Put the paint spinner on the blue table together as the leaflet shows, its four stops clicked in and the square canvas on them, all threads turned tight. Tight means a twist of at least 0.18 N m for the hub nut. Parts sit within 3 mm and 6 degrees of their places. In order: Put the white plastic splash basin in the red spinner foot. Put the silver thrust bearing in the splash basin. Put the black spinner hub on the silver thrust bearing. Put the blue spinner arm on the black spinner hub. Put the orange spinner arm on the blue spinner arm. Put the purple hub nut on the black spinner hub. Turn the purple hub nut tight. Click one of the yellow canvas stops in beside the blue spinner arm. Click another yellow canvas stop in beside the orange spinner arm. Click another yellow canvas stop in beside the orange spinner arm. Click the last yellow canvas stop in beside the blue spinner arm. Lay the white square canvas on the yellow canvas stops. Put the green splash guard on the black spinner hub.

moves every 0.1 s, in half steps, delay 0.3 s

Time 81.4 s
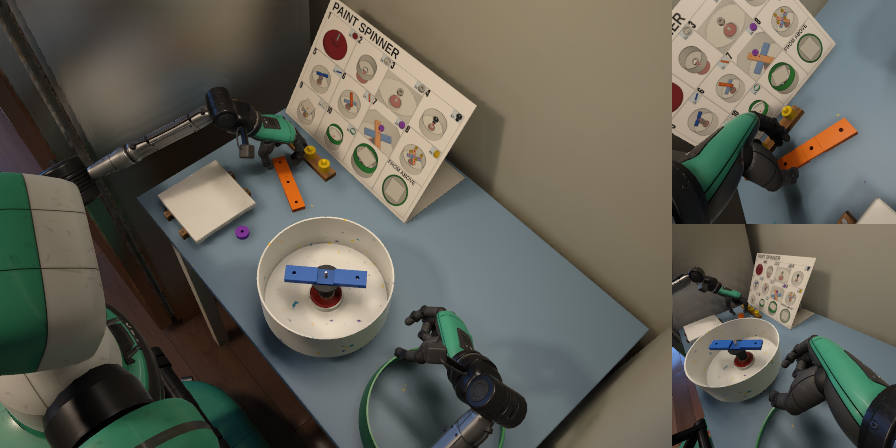C558 R532733339439577521532500595026t515519624i515575626m506543574r490540566l479539560e499740262 L473767454500600500406500465042t515482624i523425626m506425625r490460566l479461560e374736414

L500510500
hold
hold
hold
L500498500500502500500t500495500i500506500m500505500
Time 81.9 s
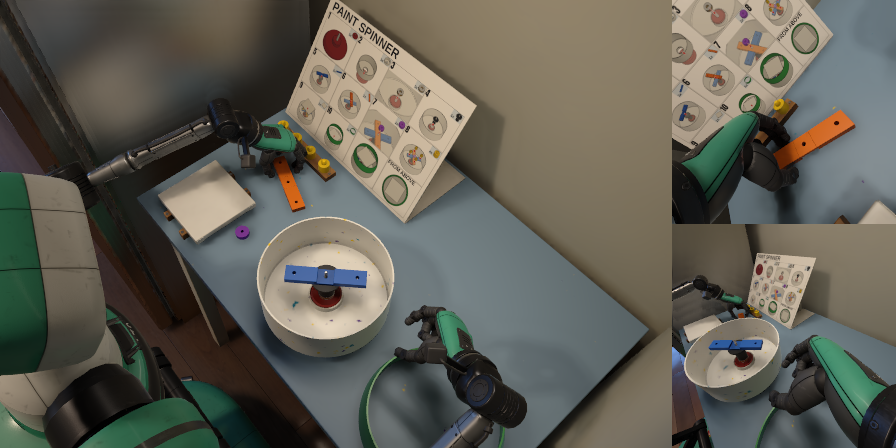C558 R532733339439577521532500595026t515519624i515575626m506543574r490540566l479539560e499740262 L473772453500600500406500465042t515482624i523425626m506425625r490460566l479461560e374737413

hold
Lt500495500i500506500m500505500
Lt500496500i500506500m500505500
Lt500496500i500506500m500505500
Lt500496500m500505500
Lt500500499i500501500m500506500
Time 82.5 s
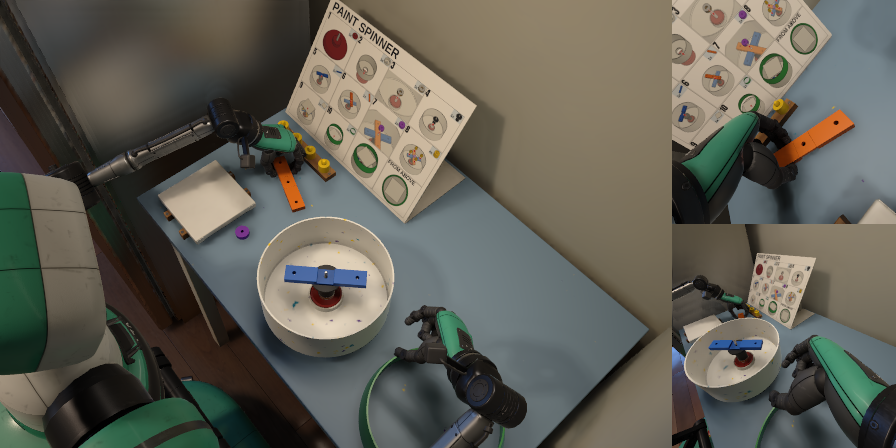C558 R532733339439577521532500595026t515519624i515575626m506543574r490540566l479539560e499740262 L473772453500600500406500466029t515476624i523432626m506431626r490460566l479461560e374737413

Lt501486497i499508498m500506498r500500499l500500499
Lt503473491i498514495m499511494r500500497l501500497
Lt504462485i498519493m499515492
Lt504464486r500500497l501499497
L500498500r500500497l501500497
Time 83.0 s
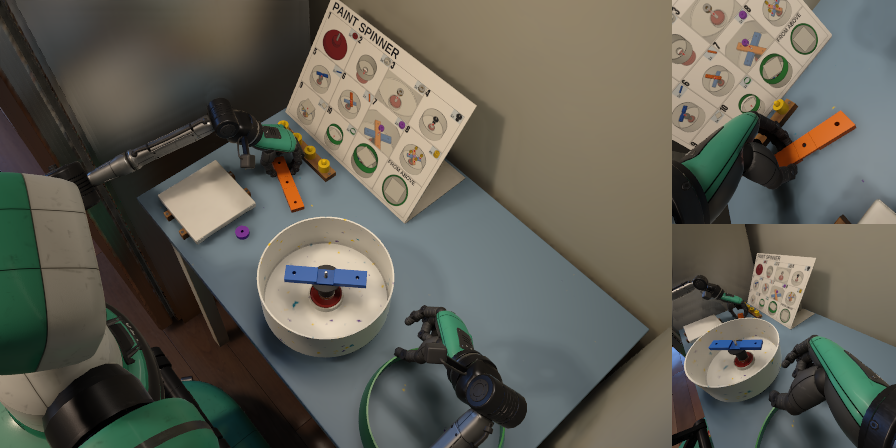C558 R532733339439577521532500595026t515519624i515575626m506543574r490540566l479539560e499740262 L473772453500600500406500466025t515475624i523436626m506435625r490460564l479461558e374737413

L500490500500498500500r500500497l500500498
L500480500r500500497l500500498
L498472500
L500468500r500499497l500499498
L500470500
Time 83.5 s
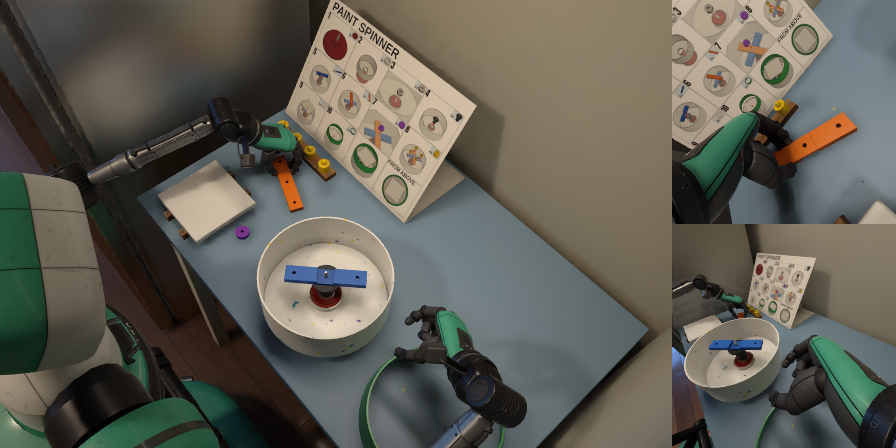C558 R532733339439577521532500595026t515519624i515575626m506543574r490540566l479539560e499740262 L473770453500600500406500465024t515474624i525436626m506435625r491460560l479461554e374736413

L500478500
L500490498r499499499l500499499
L500496500
hold
Lt505464486i496519493r500498499l500499499
